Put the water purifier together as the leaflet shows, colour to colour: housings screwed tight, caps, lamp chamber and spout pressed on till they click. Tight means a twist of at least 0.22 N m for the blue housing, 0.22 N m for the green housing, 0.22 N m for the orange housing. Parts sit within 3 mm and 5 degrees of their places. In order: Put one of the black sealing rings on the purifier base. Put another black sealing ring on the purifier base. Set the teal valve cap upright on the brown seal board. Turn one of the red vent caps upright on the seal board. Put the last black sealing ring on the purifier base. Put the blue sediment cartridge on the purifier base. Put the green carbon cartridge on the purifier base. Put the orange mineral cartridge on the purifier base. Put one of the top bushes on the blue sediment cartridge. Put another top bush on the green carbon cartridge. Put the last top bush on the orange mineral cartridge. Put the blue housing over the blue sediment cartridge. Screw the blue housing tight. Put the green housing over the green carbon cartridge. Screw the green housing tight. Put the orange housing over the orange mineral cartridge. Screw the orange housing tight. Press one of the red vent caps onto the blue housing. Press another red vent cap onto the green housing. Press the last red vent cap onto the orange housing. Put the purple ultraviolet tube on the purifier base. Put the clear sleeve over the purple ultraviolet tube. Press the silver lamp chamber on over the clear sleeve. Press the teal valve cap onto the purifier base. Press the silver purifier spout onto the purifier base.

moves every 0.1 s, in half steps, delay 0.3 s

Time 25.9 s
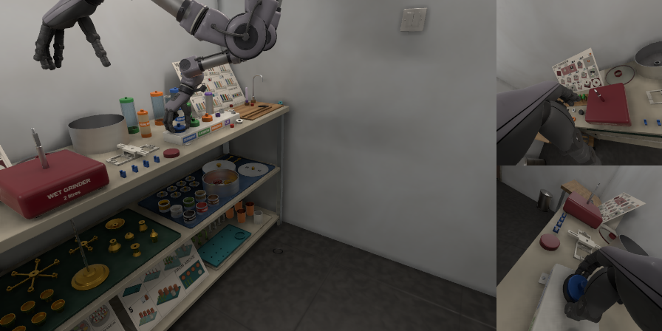C525 R427595546504600497424501435053t516514624i524581625m505582626r488543555l472541550e513512552 L405518428500600500600500498096t515512623i526395624m505394625r484394622l460398603e498508437

hold
hold
hold
Rt500507499i500498500m500495499
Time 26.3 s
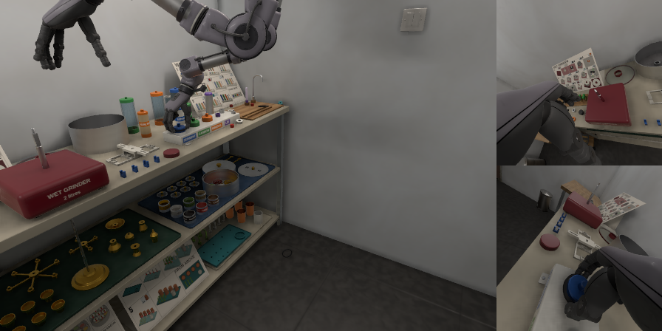C525 R427595546504600497424501435053t516514624i524581625m505582626r488543555l472541550e513512552 L405518428500600500600500498096t515512623i526395624m505394625r484394622l460398603e498508437

Rt500501500i500499500m500499500
Rt500499500i500501500m500501500
hold
Ri500501500m500501500
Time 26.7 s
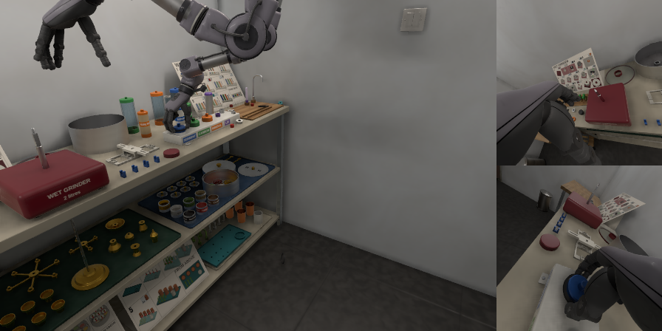C525 R427595546504600497424501435053t516513624i524581625m505582626r488543555l472541550e513512552 L405518428500600500600500498096t515512623i526395624m505394625r484394622l460398603e498508437

Rt500499500i500502500m500501500
Rt500496500i500504500m500505500
Rt500492500i501506500m500507500r500498504l500498504
Rt500494500i500504500m500508500r500499505l501497505
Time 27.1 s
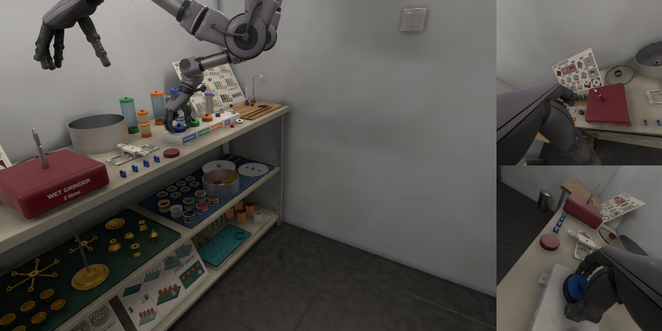C525 R427595546504600497424501435056t515512624i524582625m505583626r488543555l472541550e513512552 L405518428500600500600500498096t515512623i526395624m505394625r484394622l460398603e498508437

Rr500500506l501498506
Rr500499506l500499505
Rl500500504
R502492502m500500499r500498504
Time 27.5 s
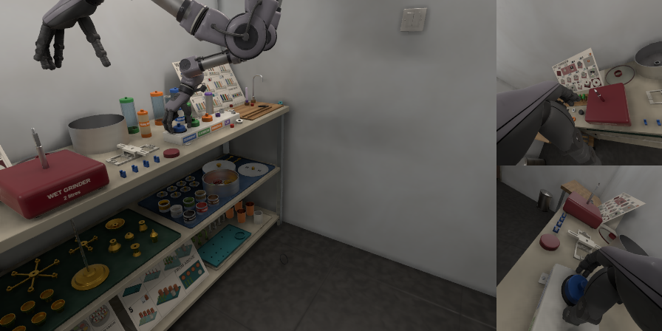C525 R427595546504600497424501435068t515506624i524588625m505589626r488542559l473539554e513512552 L405518428500600500600500498096t515512623i526395624m505394625r484394622l460398603e498508437

R507472506502496500500
R519456518502492500500m500497500
R540450541502488502500
R557452561501484506500i500501500m500498501
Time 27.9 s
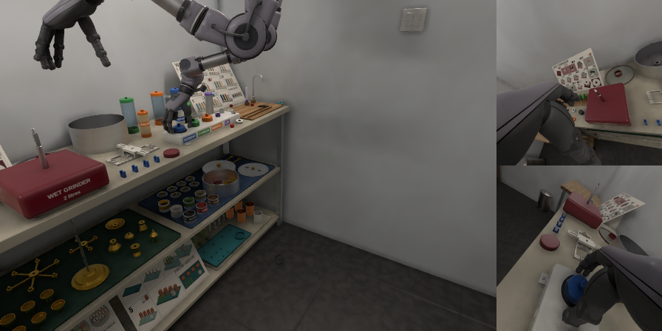C525 R427594546504600497424501435070t515505624i524588625m505592625r489540565l473538559e514512552 L405518428500600500600500498096t515512623i526395624m505394625r484394622l460398603e498508437

R570456574501482506500
R574466577501480506500i500501500
R577474581501480506500
R577484580501480504500
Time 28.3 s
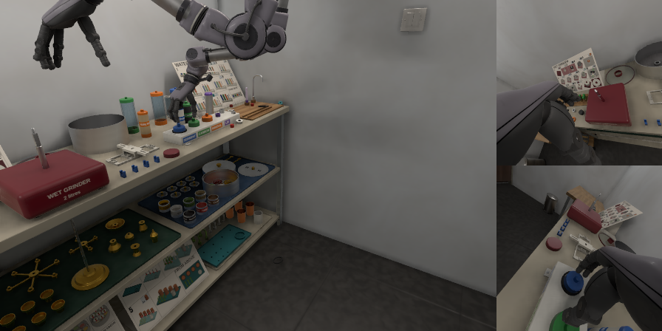C525 R434584554501600499429500429069t515505624i524588625m505589625r489540566l473538559e524514559 L405518428500600500600500498096t515512623i526395624m505394625r484394622l460398603e498508437

R579492582501480504500
R579502582503480507500
R577510581503482507500
R579516582503482505500
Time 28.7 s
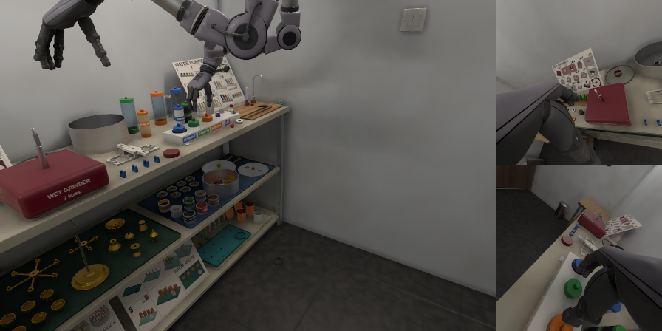C525 R449578570497600500440498420069t515505624i524589625m505589626r489540566l473538559e540511578 L405518428500600500600500498096t515512623i526395624m505394625r484394622l460398603e498508437

R577518581503480505500
R575518579503480507500
R577518580503482507500
R579518582503482505500
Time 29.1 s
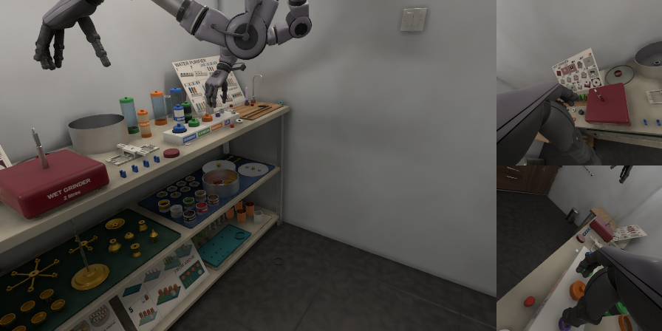C525 R466580587492600502452498413069t515505624i524589625m505589626r489540566l473538559e552501597 L405518428500600500600500498096t515512623i526395624m505394625r484394622l460398603e498508437

R577516581505480505500
R575516579505480505500
R579518580505480505500
R577518580505482505500
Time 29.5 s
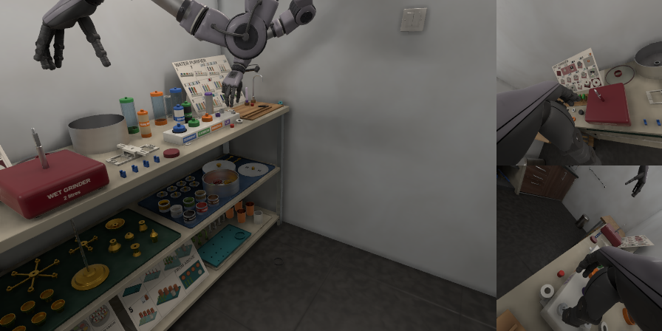C525 R482584604487599503464498407069t515505624i524589625m505589626r489540566l473538559e557489611 L405518428500600500600500498096t515512623i526395624m505394625r484394622l460398603e498508437

R577518580505482505500
R575518579505482505500
R571518572505482505500
R561520562505484503500
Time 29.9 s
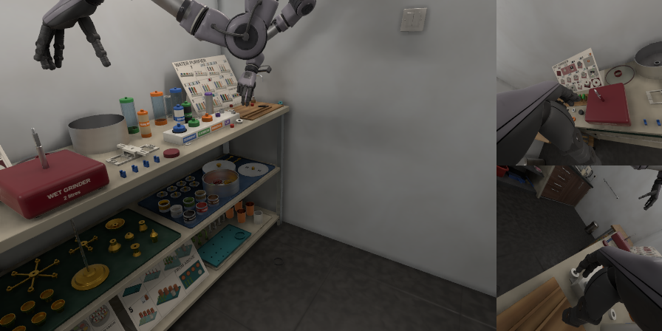C525 R497587620482598504478500403069t515505624i524589625m505589626r489540566l473538559e558481618 L405518428500600500600500498096t515512623i526395624m505394625r484394622l460398603e498508437

R544522546504488503500
R525522528504492501500
R510514510
hold
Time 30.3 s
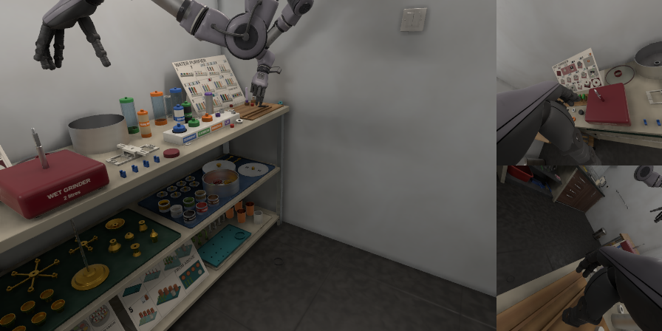C525 R512591636478597505490503401069t515505624i524589625m505589626r489540566l473538559e555481619 L405518428500600500600500498096t515512623i526395624m505394625r484394622l460398603e498508437

R500500500500500500500
hold
hold
R482500490500504500500
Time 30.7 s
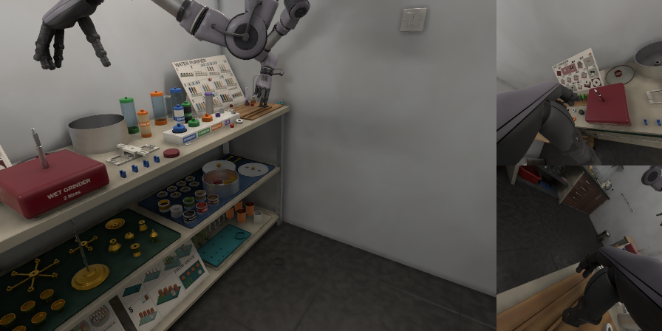C525 R515594639477597506493504400069t515505624i524589625m505589626r489540566l473538559e552484617 L405518428500600500600500498096t515512623i526395624m505394625r484394622l460398603e498508437

R465500480500512500500
R460500475502528500500
R466500477502542500500
R468500477502554502500
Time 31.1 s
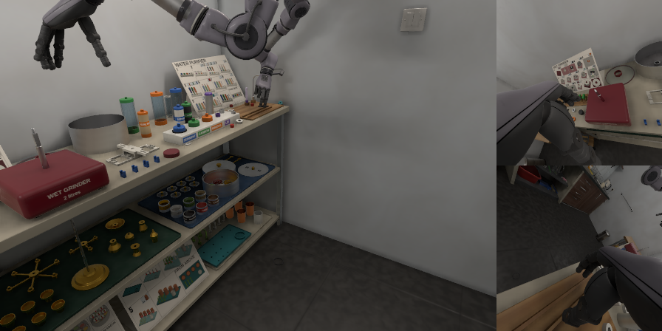C525 R514594639477597506492504400069t515505624i524589625m505589626r489540566l473538559e552484617 L405518428500600500600500498096t515512623i526395624m505394625r484394622l460398603e498508437

R462500476501562504500
R459502473502566502500
R459502473502566502500
R463502474501562504500
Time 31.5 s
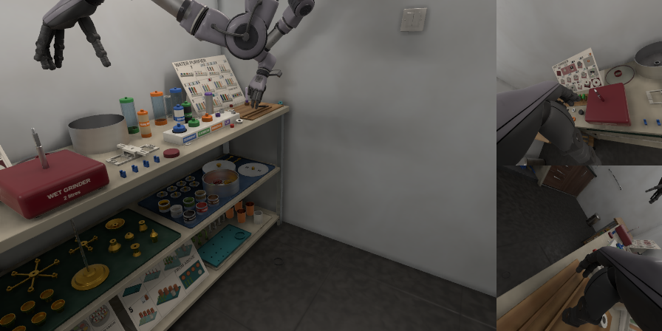C525 R506594634479597513466505406069t515505624i524589625m505589626r489540566l473538559e557482617 L405518428500600500600500498096t515512623i526395624m505394625r484394622l460398603e498508437

R468502477501554504500
R469500481501550504500
R469500481501546504500
R469500481501544504500
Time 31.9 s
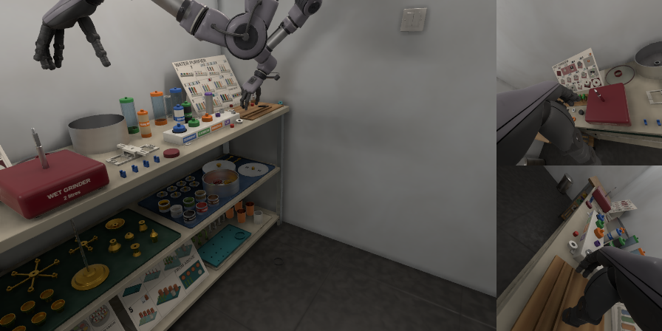C525 R499594629486597522428505431069t515505624i524589625m505589626r489540566l473538559e565481614 L405518428500600500600500498096t515512623i526395624m505394625r484394622l460398603e498508437

R473498484503542505500
R476494487504544503500
R482492486502544502500
R488490491501546504500
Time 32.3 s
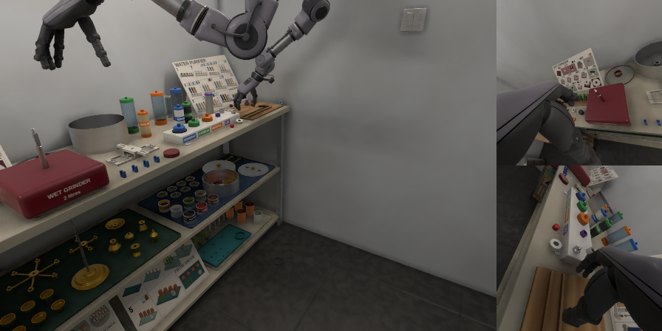C525 R493594625493597525409504459069t515505624i524589625m505589626r489540566l473538559e570489604 L405518428500600500600500498096t515512623i526395624m505394625r484394622l460398603e498508437

R504490501503546505500
R516490510503546505500
R527490516501548504500
R531488519499556504500
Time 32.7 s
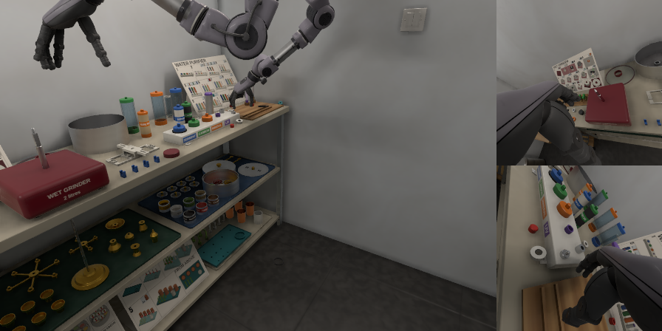C525 R489592623499596527401502490069t515505624i524589625m505589626r489540566l473538559e573495594 L405518428500600500600500498096t515512623i526395624m505394625r484394622l460398603e498508437

R534488521499564506500
R536488522501566506500
R538486524501566506500
R538486524499566506500
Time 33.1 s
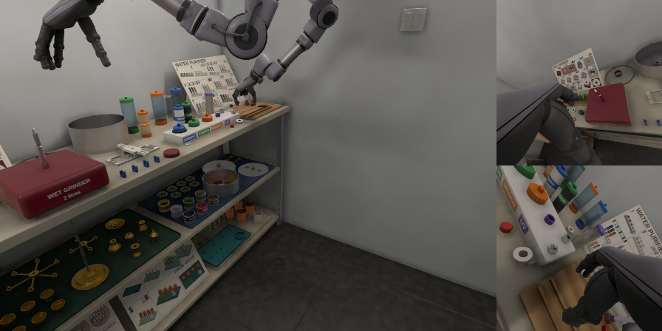C525 R494590626507596526403500526069t515505624i524589625m505589626r489540566l473538559e576494592 L405518428500600500600500498096t515512623i526395624m505394625r484394622l460398603e498508437

R536486524499566506500
R538488522499568504500
R538488522499566504500
R538488522499564506500
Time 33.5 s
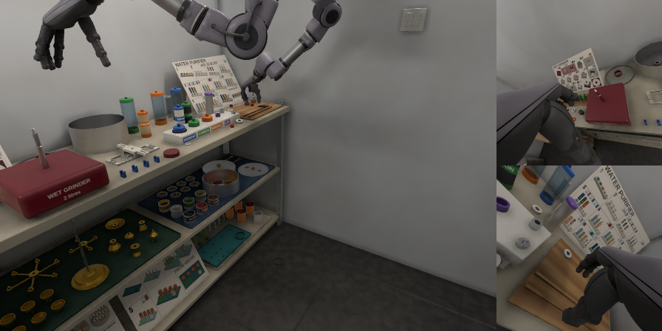C525 R502587630513597521426496567069t515505624i524589625m505589626r489540566l473538559e579493590 L405518428500600500600500498096t515512623i526395624m505394625r484394622l460398603e498508437

R540486525499566506500
R540488525497566505500
R538486524497566505500
R540486523497566505500
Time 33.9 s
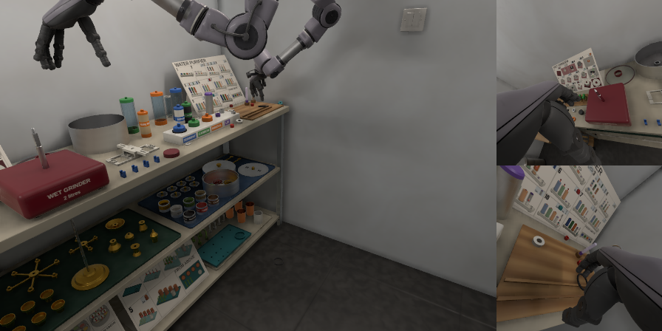C525 R510584635517598512466494594069t515505624i524589625m505589626r489540566l473538559e578493591 L405518428500600500600500498096t515512623i526395624m505394625r484394622l460398603e498508437

R540488523497566505500
R540488523496564507500
R538488522494564507500
R535488520495556505500
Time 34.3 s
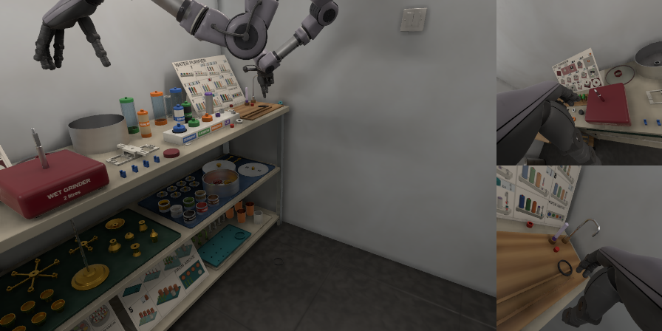C525 R519581640515599503513495599069t515505624i524589625m505589626r489540566l473538559e576491597 L405518428500600500600500498096t515512623i526395624m505394625r484394622l460398603e498508437

R537488520495544503500
R548484526497530504500
R555486542498518502500
R542500562498508500500
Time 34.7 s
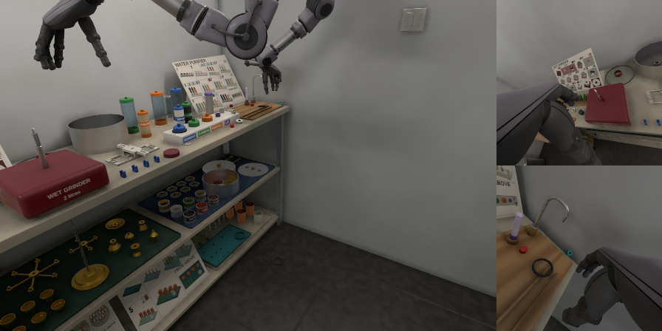C525 R526579644509600495555499584069t515505624i524589625m505589626r489540566l473538559e574485606 L405518428500600500600500498096t515512623i526395624m505394625r484394622l460398603e498508437

R508520569
R461542559
R427556538
R415560525
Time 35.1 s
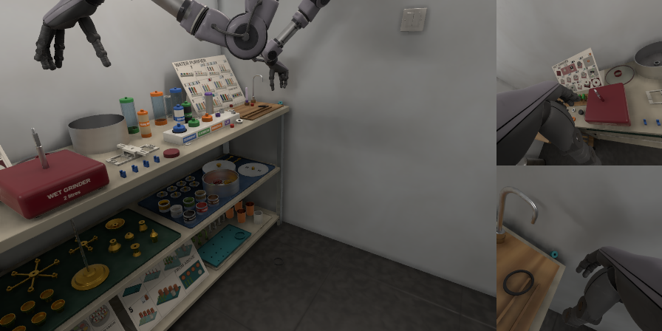C525 R536577653506600493567501575069t515505624i524589625m505589626r489540566l473538559e574474615 L405518428500600500600500498096t515512623i526395624m505394625r484394622l460398603e498508437

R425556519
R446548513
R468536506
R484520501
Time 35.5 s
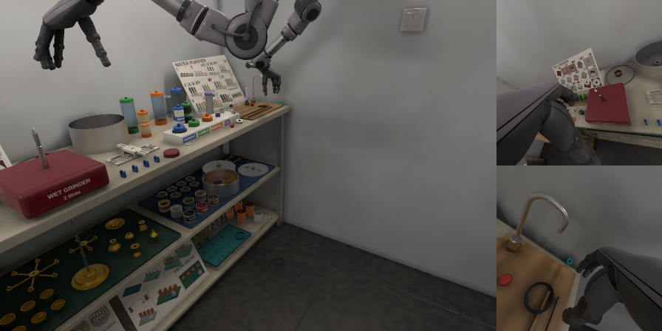C525 R525587663506599492567502574069t515505624i524589625m505589626r489540566l473538559e559490608 L405518428500600500600500498096t515512623i526395624m505394625r484394622l460398603e498508437

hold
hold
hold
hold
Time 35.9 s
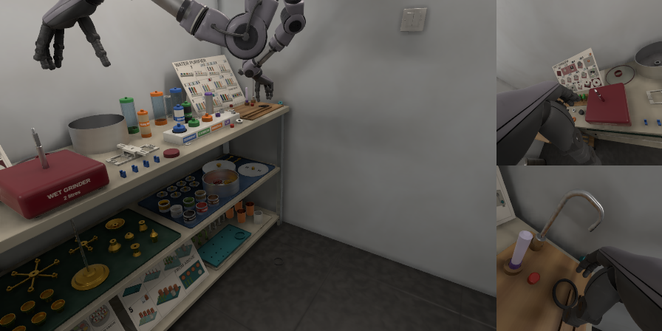C525 R517594665506599492567502574069t515505624i524589625m505589626r489540566l473538559e546499602 L405518428500600500600500498096t515512623i526395624m505394625r484394622l460398603e498508437

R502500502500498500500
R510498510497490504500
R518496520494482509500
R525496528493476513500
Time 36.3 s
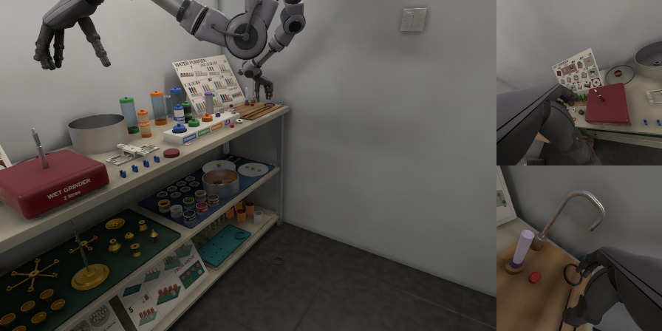C525 R517594665506600492567501574069t515505624i524589625m505589626r489540566l473538559e546499602 L405518428500600500600500498096t515512623i526395624m505394625r484394622l460398603e498508437

R526496532493474515500
R523496527495476513500
R518494522496480511500
R510498512499488506500
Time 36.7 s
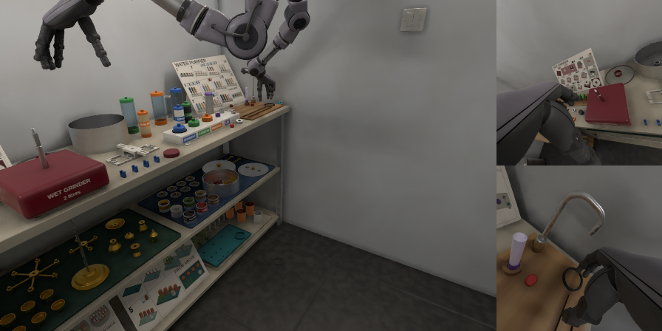C525 R520594668502599490558507581069t515505624i524589625m505589626r489540566l473538559e552495605 L405518428500600500600500498096t515512623i526395624m505394625r484394622l460398603e498508437

hold
hold
hold
R504500503504486501500
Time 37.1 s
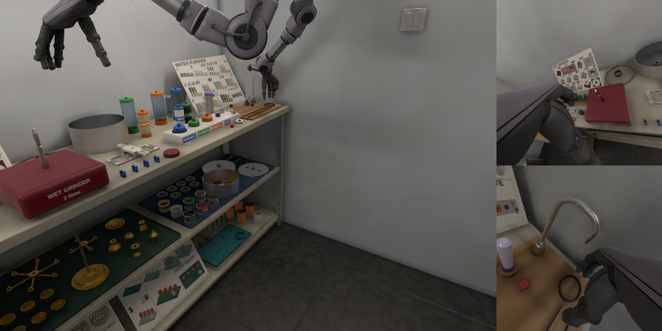C525 R523593673497599487545513588069t515505624i524589625m505589626r489540566l473538559e557491609 L405518428500600500600500498096t515512623i526395624m505394625r484394622l460398603e498508437

R507502504510470502500
R509504504512462501500
R507504504515460499500
R505502505515464499500
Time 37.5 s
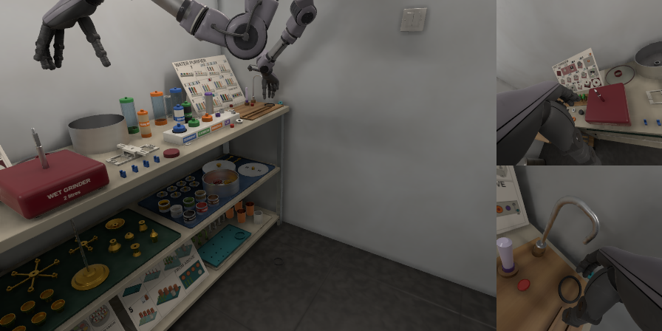C525 R523593673497599488542512590069t515505624i524589625m505589626r489540566l473538559e558490608 L405518428500600500600500498096t515512623i526395624m505394625r484394622l460398603e498508437

R508502502510470500500
R504502501506482499500
hold
hold
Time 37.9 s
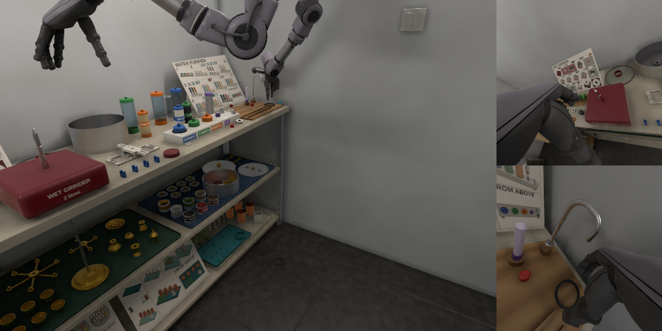C525 R525594674500600497516503599069t515505624i524589625m505589626r489540566l473538559e563490606 L405518428500600500600500498096t515512623i526395624m505394625r484394622l460398603e498508437

hold
R500518500
R500534502502500500500
R498540498
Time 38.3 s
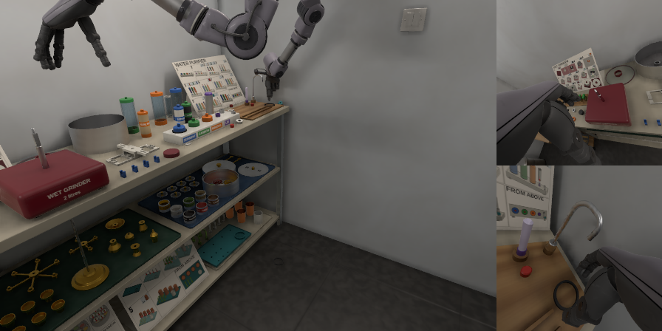C525 R525594674500600499508500600069t515505624i524589625m505589626r489540566l473538559e565491605 L405518428500600500600500498096t515512623i526395624m505394625r484394622l460398603e498508437

R500532498
R500522500
R498514500
hold
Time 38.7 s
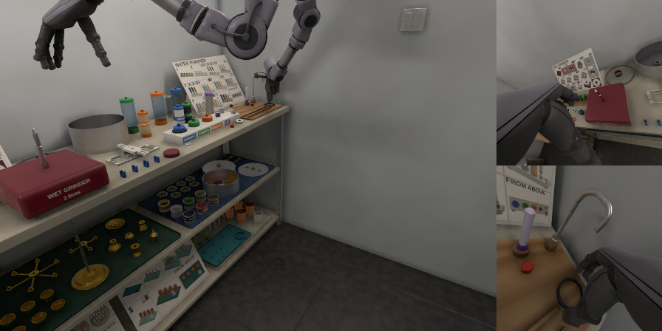C525 R526600674500600500508500600069t515505624i524589625m505589626r489540566l473538559e559495602 L405518428500600500600500498096t515512623i526395624m505394625r484394622l460398603e498508437

hold
hold
Rt500503500i500499500m500498500
Rt500506500i500495500m500495500
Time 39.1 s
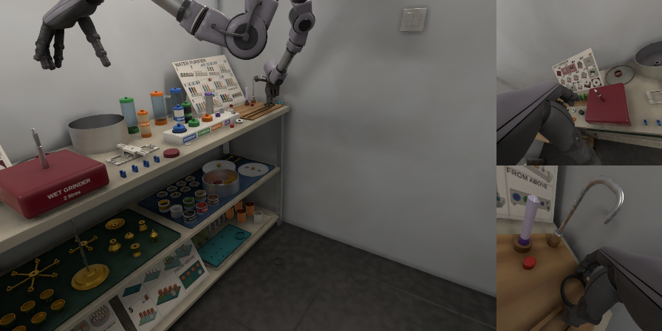C525 R525603674500600500508500600069t515505624i524589625m505589626r489540566l473538559e555498600 L405518428500600500600500498096t515512623i526395624m505394625r484394622l460398603e498508437

hold
Rt500505500i500495500m500495500
Rt500505500i500495500m500495500
Ri500495500m500495500
Rt500504500i500495500m500494500
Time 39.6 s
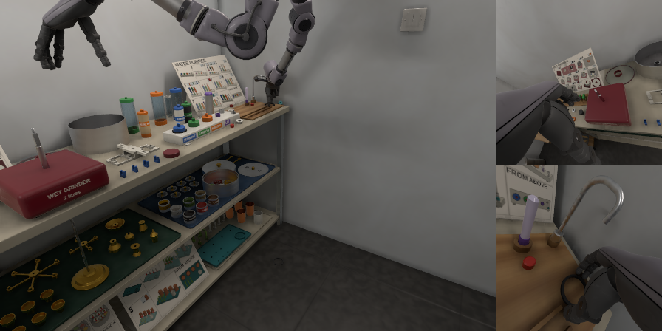C525 R525603674500600500508500600060t515510624i524585625m505585626r489540566l473538559e555498600 L405518428500600500600500498096t515512623i526395624m505394625r484394622l460398603e498508437

Rt500499500i500495500m500499500
Rt500503500i500499500m500499499
Rt500508500i500499500m500497499r500500498l500500499
Rr500500497l500500497
Rt500508499i500497499m500496499
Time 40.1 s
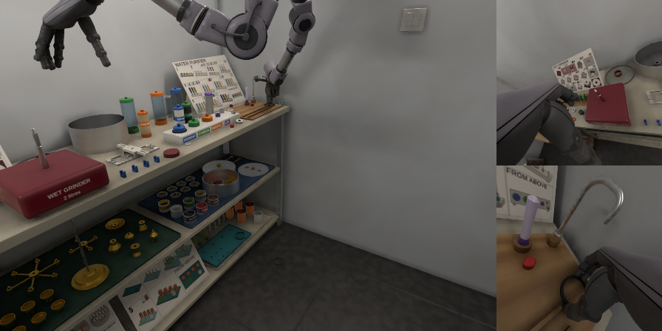C525 R525603674500600500508500600052t515513624i523579626m505580626r489540566l473538559e555498600 L405518428500600500600500498096t515512623i526395624m505394625r484394622l460398603e498508437

Rr500500497
Rt500507499i500496499m500495499l500501498
Rr500501498
Rt500507500i500496500m500496500r500501498l500501498
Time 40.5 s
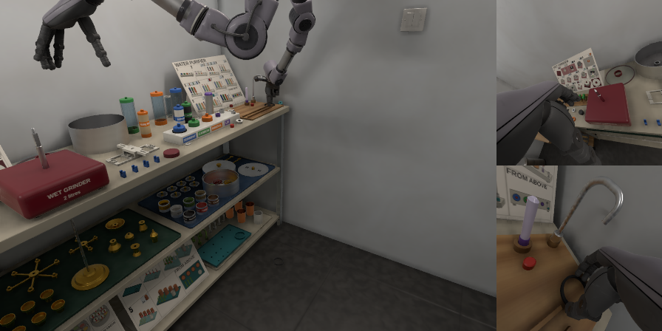C525 R525603674500600500508500600049t515515624i523579625m505579625r489540563l473538557e555498600 L405518428500600500600500498096t515512623i526395624m505394625r484394622l460398603e498508437

R500502498t501508500m500496500r500501498l500501498
R500500498t501508499i500497500m500495499r500501497
R502500498t501508499l500501498
R502496500r500501498l500501498
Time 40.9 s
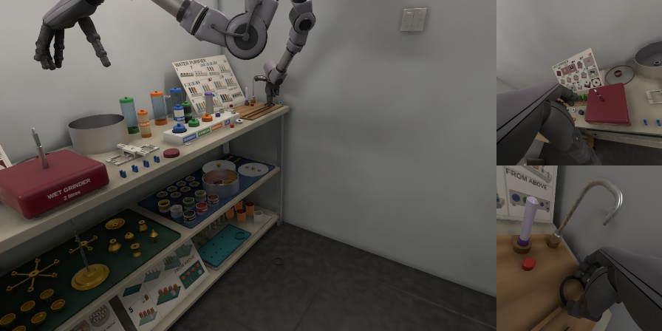C525 R525603675500600500508500600042t515518624i523575625m505577625r489541561l473539555e555498600 L405518428500600500600500498096t515512623i526395624m505394625r484394622l460398603e498508437

R500488500r500501498
R498478498l500500499
R495468487
R490460467
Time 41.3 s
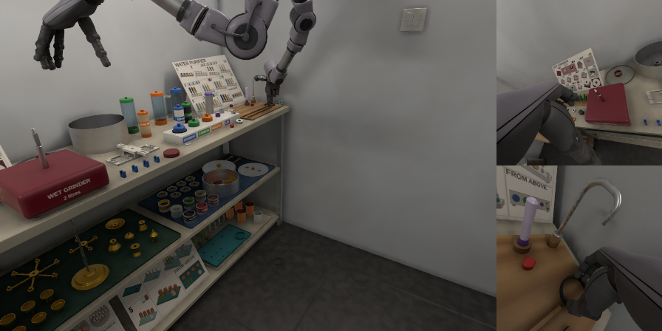C525 R526602674500600500508500600041t515519624i523574625m505577625r488542558l472540552e556498600 L405518428500600500600500498096t515512623i526395624m505394625r484394622l460398603e498508437

R482456439
R476454417
R469456406
R464458400
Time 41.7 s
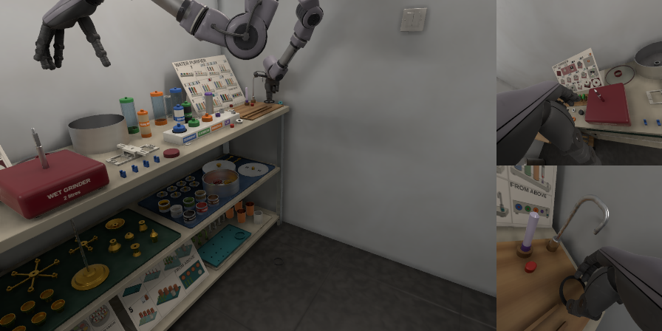C525 R525596671500600501508499600041t515519624i523574625m505577625r488543556l472540551e565492603 L405518428500600500600500498096t515512623i526395624m505394625r484394622l460398603e498508437

R453464400
R445472403
R432480406
R423488410
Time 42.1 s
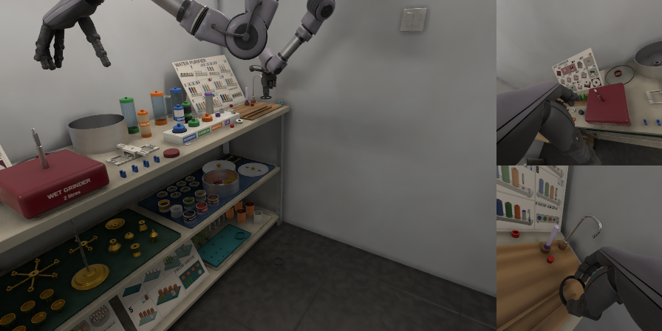C525 R518586653500600501508499600041t515519624i523574625m505577625r488543556l472540551e575487603 L405518428500600500600500498096t515512623i526395624m505394625r484394622l460398603e498508437

R417496417
R413500418
R413502418
R415502419
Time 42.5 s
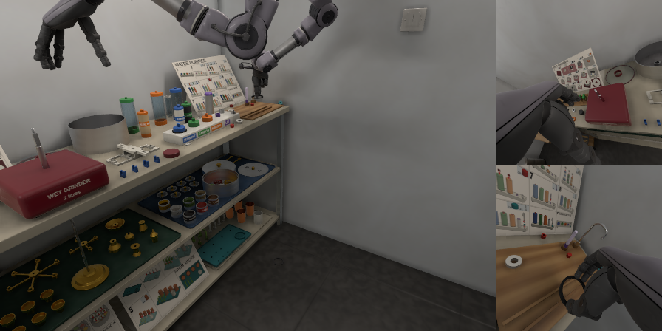C525 R506582633500600501508499600041t515519624i523574625m505577625r488543556l472540551e575495593 L405518428500600500600500498096t515512623i526395624m505394625r484394622l460398603e498508437

R414500421
R414500421
R416500423
R414502421
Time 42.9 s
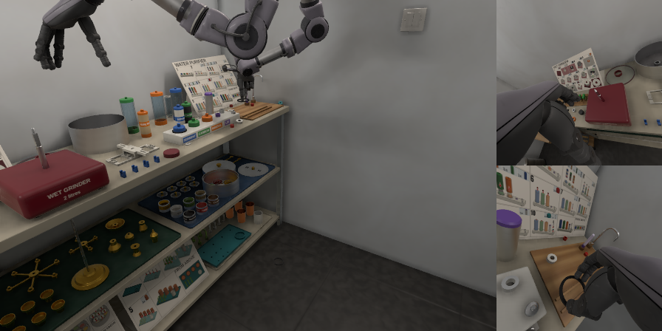C525 R488582617500600500508500600041t515519624i523574625m505577625r488543556l472540551e562508575 L405518428500600500600500498096t515512623i526395624m505394625r484394622l460398603e498508437

R416502421
R416502421
R420508424
R430516434
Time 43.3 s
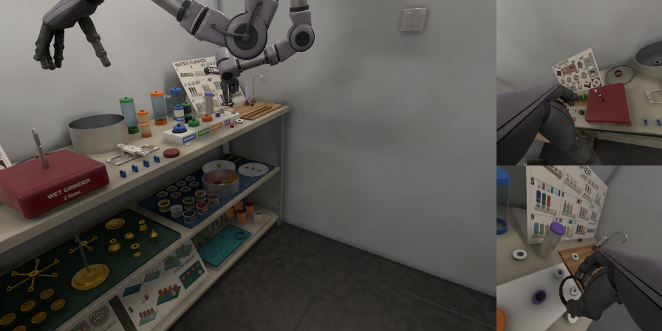C525 R470582600500600500508499600041t515519624i523574625m505577625r488543556l472540551e546514559 L405518428500600500600500498096t515512623i526395624m505394625r484394622l460398603e498508437

R452526455
R473532474500498502500
R490524490
hold
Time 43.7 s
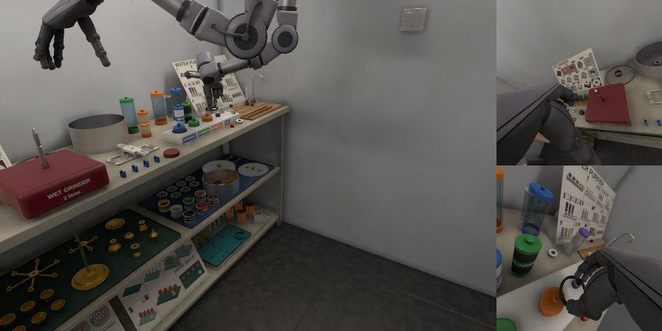C525 R454583585500600501508499600041t515519624i523574625m505577625r488543556l472540551e530515546 L405518428500600500600500498096t515512623i526395624m505394625r484394622l460398603e498508437

hold
hold
R500504500
R498506502
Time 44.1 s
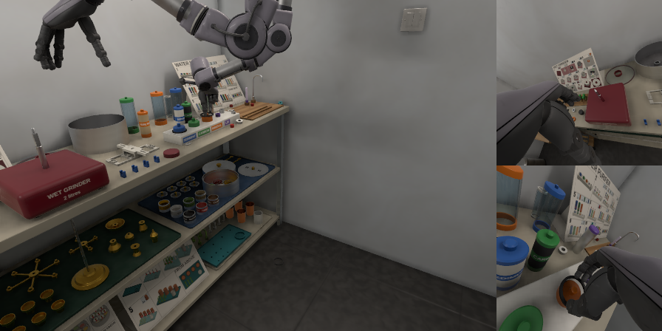C525 R450588581499600501507500600041t515519624i523574625m505577625r488543556l472540551e525514544 L405518428500600500600500498096t515512623i526395624m505394625r484394622l460398603e498508437

R498508502
R500510500
R500512500
R500512500
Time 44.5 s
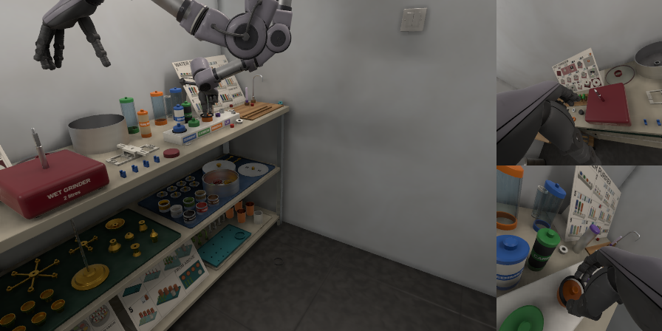C525 R450589581500600500507500600041t515519624i523574625m505577625r488543556l472540551e525514544 L405518428500600500600500498096t515512623i526395624m505394625r484394622l460398603e498508437

R500508500
R500506500
R500504500
hold
